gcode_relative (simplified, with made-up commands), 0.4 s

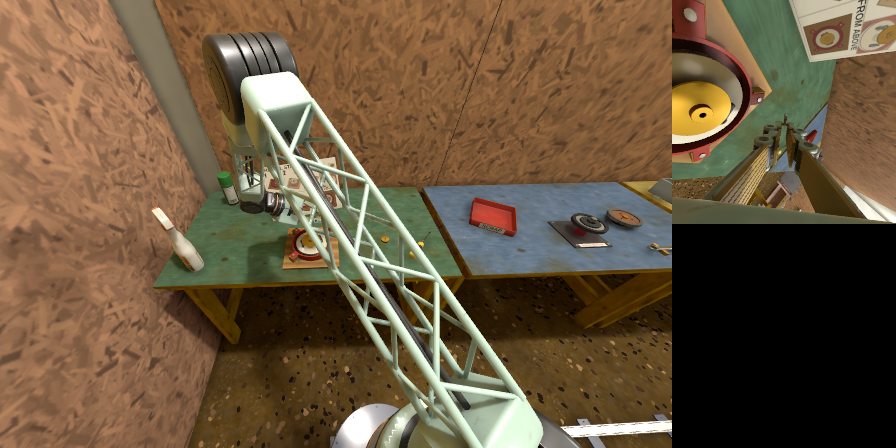R 802 198 131, 27 -79 -55, 57 -33 75, 10. Camera 62 206 794, 72 -4 -69, -5 -100 0

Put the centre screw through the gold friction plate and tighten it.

G91 G1 X-32.7 Y46.6 Z0.2 A-19.0 B24.3 C21.9 S0.0
